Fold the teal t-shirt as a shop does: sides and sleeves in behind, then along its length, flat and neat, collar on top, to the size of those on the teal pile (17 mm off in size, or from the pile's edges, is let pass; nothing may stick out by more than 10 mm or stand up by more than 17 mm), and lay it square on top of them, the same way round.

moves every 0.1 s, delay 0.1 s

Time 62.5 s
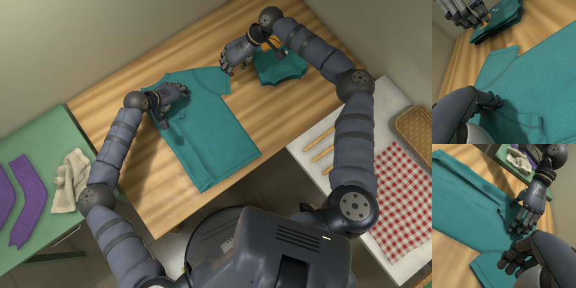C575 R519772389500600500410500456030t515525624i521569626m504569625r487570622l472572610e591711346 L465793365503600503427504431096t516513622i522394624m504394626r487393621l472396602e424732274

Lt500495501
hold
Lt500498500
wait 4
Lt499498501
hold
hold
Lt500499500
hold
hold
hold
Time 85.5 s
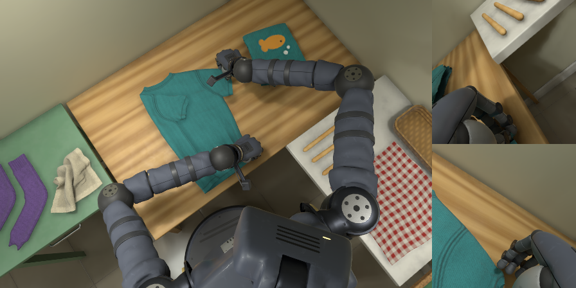C575 R509787395499600501463498593032t515523625i521570626m504570626r487571622l472572610e589707347 L530794319503600502417503445000t514452621i525448625m503444626r487452622l473450610e434741276

R501500499499512499500
R501500499499508500500
R501500500499505500500
hold
R500500500
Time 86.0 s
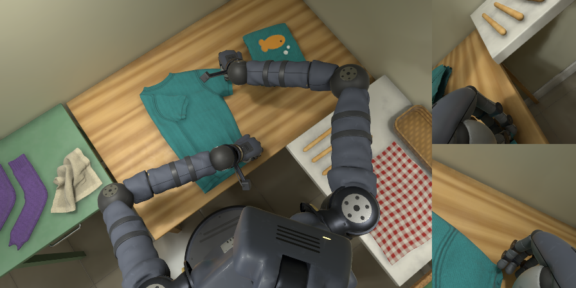C575 R510787395500600500480500598032t515523625i521570626m504570626r487571622l472572610e586707347 L530794319503600502417503445000t514452621i525448625m503444626r487452622l473450610e434741276

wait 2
R500500500500499500500t500501500i500499500m500499500r500499500l500499500
R501500501501498500500
R501501501501496500500
R501503501500495500500
R501504501500494500500
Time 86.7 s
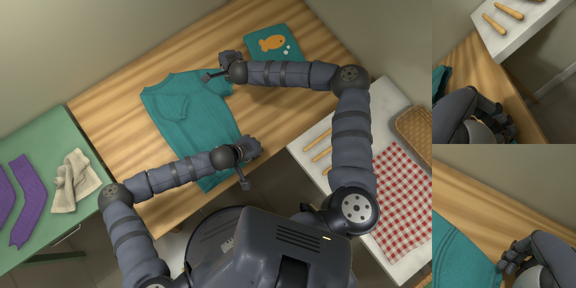C575 R510788395500600501475499597030t515524625i521569626m504569626r487570621l472572610e587707347 L530794319503600502417503445000t514452621i525448625m503444626r487452622l473450610e434741276

R501505501500494500500
R501506500500495500500
R500507500501496500500
R500507501
R500507500500499501500
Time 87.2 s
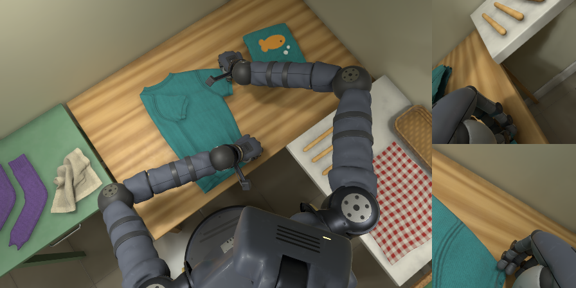C575 R510791395500600501467499594030t515524625i521569626m504569626r487570621l472572610e588709347 L530794319503600502417503445000t514452621i525448625m503444626r487452622l473450610e434741276

R500506500
R500504500500500500500
R499503500
R499503500
hold
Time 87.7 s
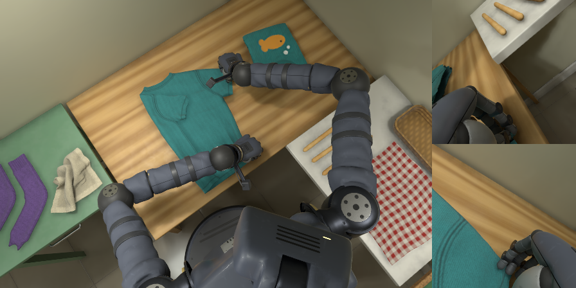C575 R510794395500600501467499594030t515524625i521569626m504569626r487570621l472572610e587710347 L530794319503600502417503445000t514452621i525448625m503444626r487452622l473450610e434741276

R500501500t500502500i500498500m500499500r500496500l500497500
R500501499m500498500r500498500l500498500
R501501498t500504500i500497500m500496500r500497500l500497500
R501501498t501513497i500492498m500496499r500494500l500494500e499496501
R501501498t503525492i500486496m500493498l500493500e499496501
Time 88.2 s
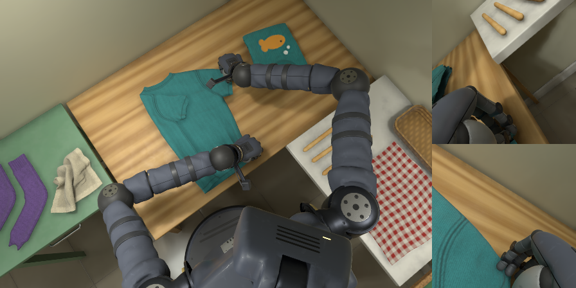C575 R510794395500600501467499594024t515527625i521566626m504566625r487566622l472569610e588710347 L530794319503600502417503445000t514452621i525448625m503444626r487452622l473450610e434741276

R501500498t504532486i500482493m500491496r500495500e501499500
R501500498t503525488i500486495m500492497r500497500l500497500
R501500498i499487495m500495498r500497500l500498500
R501500498t503518491i499486495m500496499l500498500
R501500497t503519490i498484494m500495499r500497500l501497500
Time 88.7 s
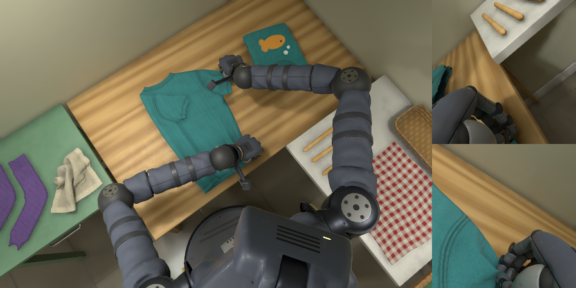C575 R511794394500600501467499594000t516547619i521558624m504558622r487559622l472561610e588709347 L530794319503600502417503445000t514452621i525448625m503444626r487452622l473450610e434741276

R501500497t503519490i499483494m500494499r500497500
R501500497t503520489i499482493m500494498r500497500l500497500
R501500497t503521489i499481493m501493498r500497500l500497500
R501501496t503522488
R502501496i497481492r500498500l500498500
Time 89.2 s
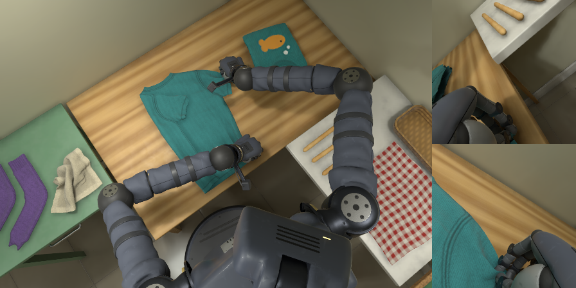C575 R511794392500600501467499594000t517547620i522557625m504556623r487555622l472557610e589709346 L530794319503600502417503445000t514452621i525448625m503444626r487452622l473450610e434741276

R502500497t503523487i498480491m500493497r500498500l500498500
R501500497
hold
Ri502479491
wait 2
Rm501493497
hold
R500499500
R500497500 L499501500501500500500
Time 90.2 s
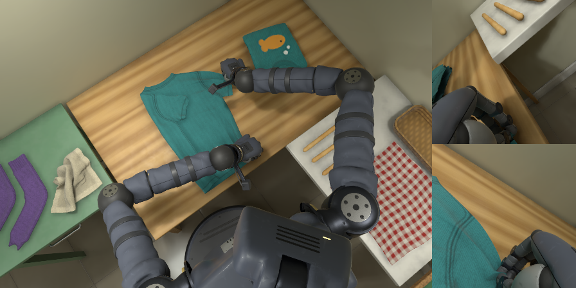C575 R512794390500600501467499594000t515548620i518558625m503555623r487552622l472555610e590710346 L530794319503600502417503445000t514452621i525448625m503444626r487452622l473450610e434741276

R500495500501499499500 L499500500
R499494499 L500500499500500499500
R499492499501498498500 L500499499500500499500
R498489499501498498500 L499497499501500498500
R497487498501498497500 L499496499502500498500
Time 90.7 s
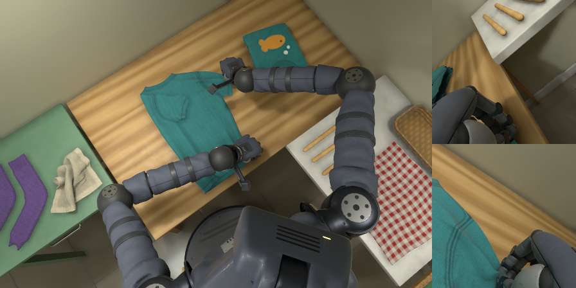C575 R512791390501600502465498594000t515548620i518558625m503555623r487552622l472555610e590708346 L530794319504600502417504445000t514452621i525448625m503444626r487452622l473450610e434741276

R495485497501498497500 L499496499502500498500
R493484496501497497500 L499496499501500498500i495518491
R491483495501497497500e493488502 L498496499501500497500
R490484494501497496500e492486502 L498496499502500497500
R488484492501497496500 L497495498502500498500t507474485i499520490
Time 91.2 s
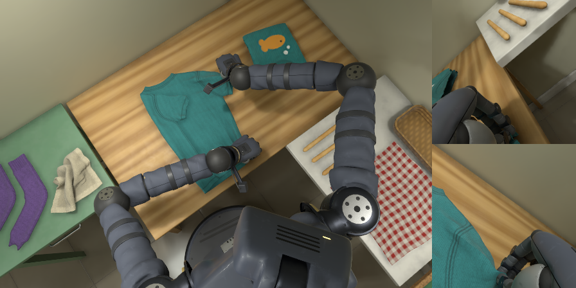C575 R508782388507600505460498592000t515548620i518558625m503555623r487552622l472555610e587702347 L530791319508600505417510445000t512452621i520446625m502444626r487452622l473450610e430742273

R486485491501497496500 L497495498502500498500
R485485491501497496500 L497496498502500497500
R484486491501496497500 L498497498502500497500
R483488490501496497500 L497497498502500497500
R482490489501497496500 L496497498
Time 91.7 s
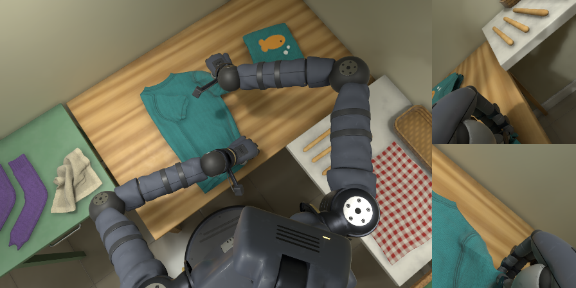C575 R501775384513599507454500589000t515548620i518558625m503555623r487552622l472555610e581698348 L528789318513599509418516445000t512452621i520446626m502443626r487452622l473450610e427743270

R481491488502497496500 L497497497501500498500
R480492488502497497500e479491500 L497497497502500497500
R480493488501497497500e478492499 L496498497502500497500
R480495487501497496500 L496498497502500497500e493499494
R480497487501497496500 L496498497
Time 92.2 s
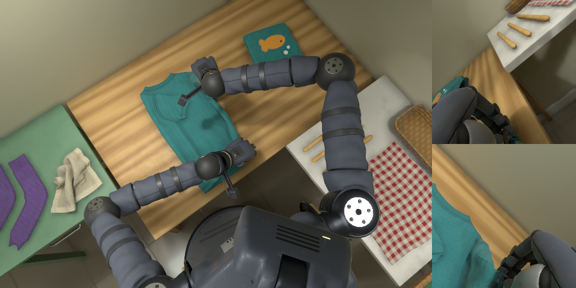C575 R492771378518598511450500587000t515548620i518558625m503555623r487552622l472555610e572695348 L527788317517598512419521446000t512452621i520446626m502443626r487452622l473450610e425744267

R479498488502497497500 L496498498502500498500
R480501487501497497500 L497501497502500497500
R480501488501497497500 L496500498502500497500
R480503488501496496500 L496500497502500497500
R480505488502496496500 L496501497501500497500
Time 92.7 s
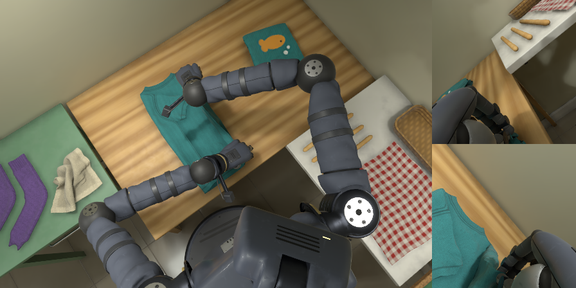C575 R481770372524596514445502584000t515548620i518558625m503555623r487552622l472555610e559694347 L525787315522596515420526446000t512452621i520446626m502443626r487452622l473450610e421743263

R481506488502497497500 L496501498501500497500
R482508489501497497500 L497502498502500498500
R484510490501497497500 L498502498502500498500
R485511491502497497500 L497503498502500498500
R486512491502497496500 L497503498502500497500
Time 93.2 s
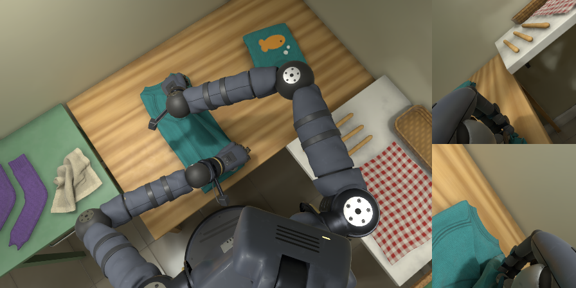C575 R471774366529594518440504580000t515548620i518558625m503555623r487552622l472555610e548698344 L523788314526595518421532447000t512452621i520446626m502443626r487452622l473450610e419745259

R487513491501497496500 L498503498502500497500
R488514492501497497500 L498503498501500497500
R490515494501496497500e485507493 L498504498501500498500
R492515495501496497500e486506493 L498504499502500498500
R494514496502497497500 L499503499502500497500
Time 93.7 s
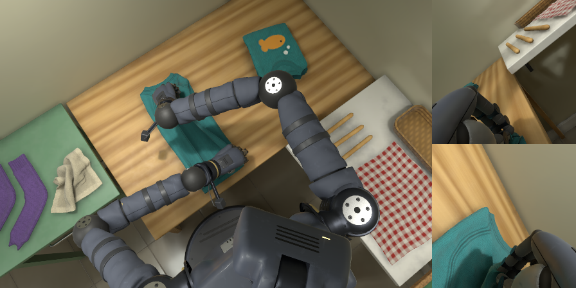C575 R465781362535591522436506577000t515548620i518558625m503555623r487552622l472555610e538702340 L522790313531593521423537448000t512452621i520446626m502443626r487452622l473450610e417747255

R496513497502498497500 L499503499
R498513498501498498500 L499504499501500498500
R498509500500498499500 L499503500
R499508500500499499500 L500502500501500499500
R500506499500499499500 L501501500
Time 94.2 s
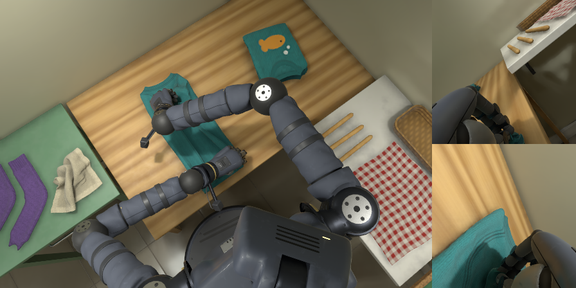C575 R463788361538589525433507574000t515548620i518558625m503555623r487552622l472555610e534707337 L522791313534591523424541449000t512452621i520446626m502443626r487452622l473450610e417748252

R500504499501499499500 L500501500
R500502500
hold
hold
hold
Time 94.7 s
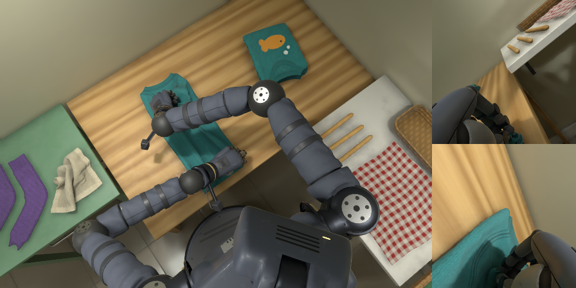C575 R463790361539588527432508573000t515548620i518558625m503555623r487552622l472555610e533708337 L522792313534591524424542450000t512452621i520446626m502443626r487452622l473450610e417748252

R500500500499499499500
R499500501 L499500499
R497499501499497499500 L498500498
R496499501498496499500 L497500498
R495499502498495499500 L496499497
R495499503497494499500 L495499497
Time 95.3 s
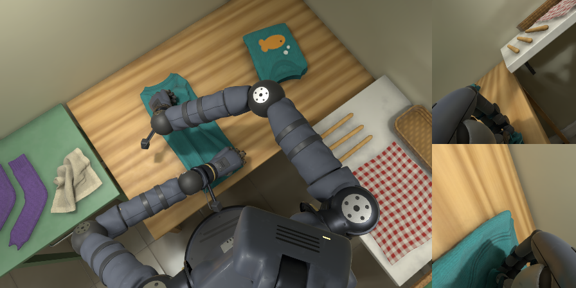C575 R462789361539588526430510570000t515548620i518558625m503555623r487552622l472555610e533708336 L521792313534591524424542449000t512452621i520446626m502443626r487452622l473450610e416748251

R494499502497493498500 L495500496
R494499502497494498500 L495500496
R494500502498494498500e500506499 L495499496
R495500502498494499500e503508501 L495499497
R496500502497494499500 L496500497
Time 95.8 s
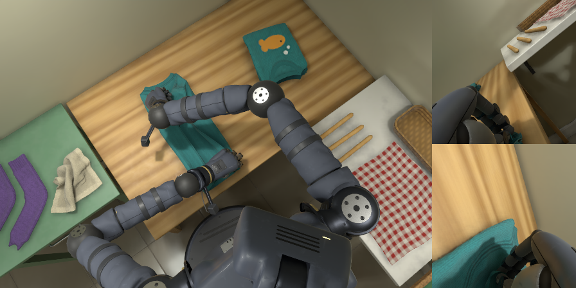C575 R458789363539588527422516560000t515548620i518558625m503555623r487552622l472555610e533710336 L518791311535591524425542450000t512452621i520446626m502443626r487452622l473450610e414746249

R496499503498495499500 L496500498
R497499502499497499500 L497499499
R498500500499498499500 L498500499
hold
hold
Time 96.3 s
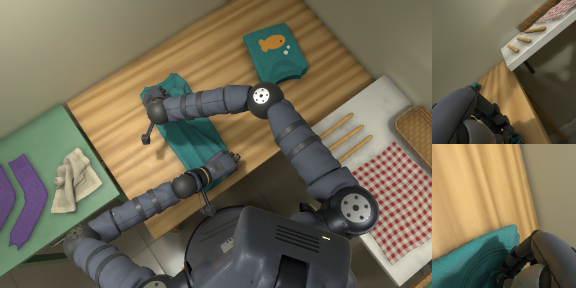C575 R457789363539588526419519555000t515548620i517558625m503556623r487552622l472555610e533710336 L516791310535591524425542450000t512452621i520446626m502443626r487452622l473450610e412746248

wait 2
R501499500
R501497500500501501500 L501499500
R503495501500502502500 L502498500499500501500
R504493502499503502500 L502497501498500502500
R506491502499504503500 L503495502498500503500
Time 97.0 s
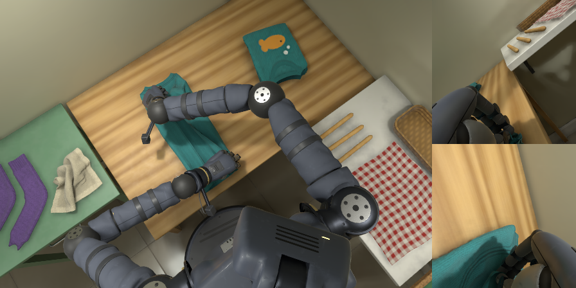C575 R458788364538589526419518556000t515548620i517558625m503556623r487552622l472555610e534709337 L517791310534591523424541449000t512452621i520446626m502443626r487452622l473450610e413745249

R507489502499504504500 L504495502498500504500
R510487503499505505500 L505494503497500504500
R512485505499506506500 L506493504496500505500
R514484506499507507500 L507493504496500506500
R515485506499508507500 L507494504496500507500
